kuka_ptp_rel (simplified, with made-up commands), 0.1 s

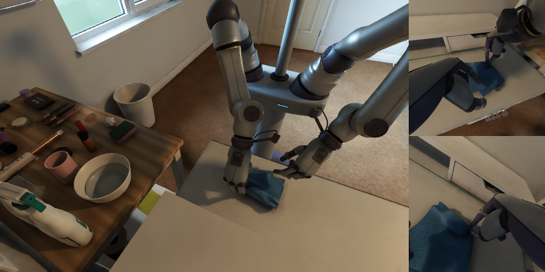R joints -24 62 98 -113 23 124, 605 98 767, -3 12 -99, 100 9 -2, 0, tips 17 42 136, 23 56 137, 6 33 81, -11 28 71. L joints 13 34 114 84 13 -81, 474 178 794, -8 -56 -83, -99 -8 15, 18, tips 17 -23 137, 25 -79 138, 5 -37 99, -11 -30 88. Camera 924 192 1358, -56 -40 -73, -54 84 -5

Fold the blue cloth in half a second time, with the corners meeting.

L: PTP_REL {A1 -1.66, A2 1.03, A3 -2.55, A4 -11.75, A5 -0.46, A6 13.70}
